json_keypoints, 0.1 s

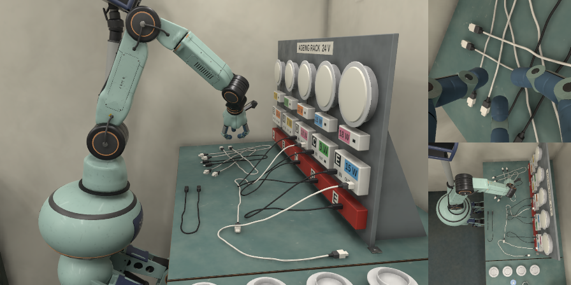R 402 185 915, 5 64 -77, 1 -77 -64, 26, tips 0 -21 146, 18 10 146, -18 11 147. Base. Camera 247 -1053 1252, 6 96 -29, 100 -7 -4
{"arm": {"points": [395.7, 108.5, 1007.3, 401.6, 202.5, 929.4, 401.9, 167.1, 900.3], "thumb": [0.0, -21.1, 146.4], "index": [18.1, 10.4, 146.4], "middle": [-18.0, 10.6, 146.5]}, "base": [0.0, 0.0, 0.000]}

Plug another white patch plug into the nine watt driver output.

{"arm": {"points": [412.5, 161.4, 981.2, 403.5, 257.2, 905.9, 408.4, 222.7, 875.6], "thumb": [0.0, -21.2, 146.4], "index": [18.2, 10.7, 146.6], "middle": [-18.2, 10.8, 146.6]}, "base": [0.0, -0.2, 0.000]}
